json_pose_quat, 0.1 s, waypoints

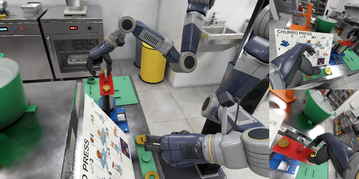R 547 -84 258, -1 0 -100, 100 -8 -1, 45, tips 15 13 125, 24 73 126, 7 73 125, -10 40 62, -22 40 56. L 385 287 252, 7 -74 -67, -100 -9 0, 59, tips 15 -9 124, 23 -84 125, 6 -84 125, -10 -41 66, -21 -39 60. Base. Camera 532 580 643, -17 -79 -59, -98 18 4
{"right": {"position": [0.547, -0.084, 0.258], "rotation": [0.001, -0.736, -0.677, 0.003], "gripper": 0.045, "thumb": [0.015, 0.013, 0.125], "index": [0.024, 0.073, 0.126], "middle": [0.007, 0.073, 0.125], "ring": [-0.010, 0.040, 0.062], "little": [-0.022, 0.040, 0.056]}, "left": {"position": [0.385, 0.287, 0.252], "rotation": [0.274, 0.675, -0.614, 0.302], "gripper": 0.059, "thumb": [0.015, -0.009, 0.124], "index": [0.023, -0.084, 0.125], "middle": [0.006, -0.084, 0.125], "ring": [-0.010, -0.041, 0.066], "little": [-0.021, -0.039, 0.060]}, "base": [0.000, 0.000, 0.000]}

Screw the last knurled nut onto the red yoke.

{"right": {"position": [0.556, -0.084, 0.258], "rotation": [0.000, -0.737, -0.676, 0.001], "gripper": 0.029, "thumb": [0.016, 0.024, 0.124], "ring": [-0.010, 0.040, 0.063], "little": [-0.021, 0.040, 0.057]}, "left": {"position": [0.387, 0.287, 0.251], "rotation": [0.274, 0.676, -0.614, 0.301], "thumb": [0.015, -0.008, 0.124], "index": [0.024, -0.083, 0.125], "ring": [-0.010, -0.041, 0.065]}}
